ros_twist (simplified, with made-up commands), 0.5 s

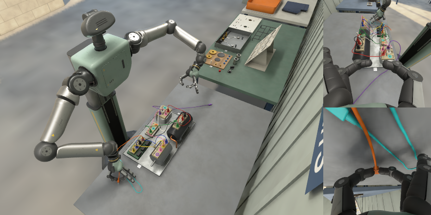R 377 -393 12, 35 -35 -87, 81 58 9, 7, tips 0 -14 128, 23 93 137, 0 10 130, -23 92 138. L 422 324 245, -7 -87 -49, -100 9 -2, 22, tips 0 21 129, 23 -102 129, 0 -19 130, -23 -98 133. Base. Camera 905 -640 1247, -38 54 -75, 84 55 -4

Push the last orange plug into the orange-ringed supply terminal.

right_twist: {linear: {x: -0.001, y: 0.090, z: 0.198}, angular: {x: 0.76, y: -0.18, z: -0.18}}
right_gripper: {position: 0.000}
right_thumb: {thumb_x: 0.000, thumb_y: -0.004, thumb_z: 0.003}
right_index: {index_x: 0.000, index_y: -0.023, index_z: 0.013}
right_middle: {middle_x: 0.000, middle_y: 0.005, middle_z: 0.004}
right_ring: {ring_x: 0.000, ring_y: -0.005, ring_z: 0.003}
left_twist: {linear: {x: 0.000, y: 0.000, z: 0.000}, angular: {x: 0.00, y: 0.00, z: 0.00}}
left_gripper: {position: 0.021}
left_thumb: {thumb_x: 0.000, thumb_y: 0.000, thumb_z: 0.000}
left_index: {index_x: 0.000, index_y: 0.000, index_z: 0.000}
left_middle: {middle_x: 0.000, middle_y: 0.000, middle_z: 0.000}
left_ring: {ring_x: 0.000, ring_y: 0.000, ring_z: 0.000}
cmd_vel: {linear: {x: 0.000, y: 0.000}, angular: {z: 0.000}}
